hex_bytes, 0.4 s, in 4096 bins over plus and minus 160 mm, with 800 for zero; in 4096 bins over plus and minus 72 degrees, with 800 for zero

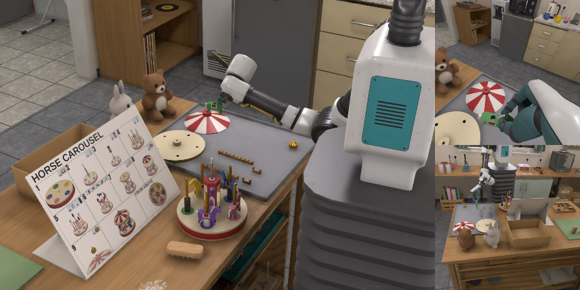R 12 871 1646, -42 89 17, 37 1 93, 0, tips 15 35 124, 17 55 126, 6 45 63, -10 43 56, -22 42 51. Base. Camera 1860, 0 54 84, 100 0 0

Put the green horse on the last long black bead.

8B87447527237F79ABFFF813802803800800800800800800800800800800800800800800800
